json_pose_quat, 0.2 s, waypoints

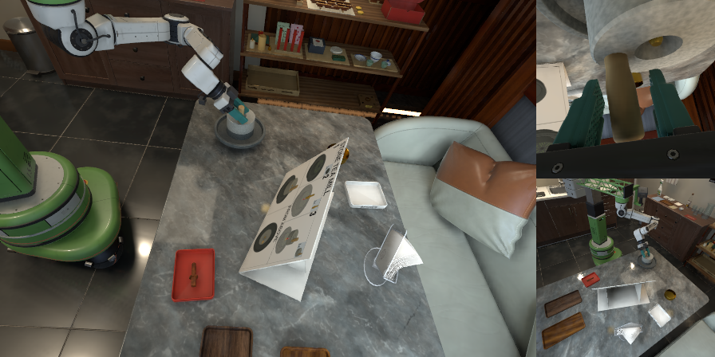R 813 -240 140, 67 -27 -69, 41 91 4, 45. Base. Camera 506 -1004 805, 33 54 -78, 92 -37 13
{"arm": {"position": [0.813, -0.240, 0.140], "rotation": [0.388, 0.199, 0.898, -0.066], "gripper": 0.045}, "base": [0.000, 0.000, 0.000]}

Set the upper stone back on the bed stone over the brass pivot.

{"arm": {"position": [0.812, -0.240, 0.140], "rotation": [0.387, 0.198, 0.898, -0.068], "gripper": 0.050}}
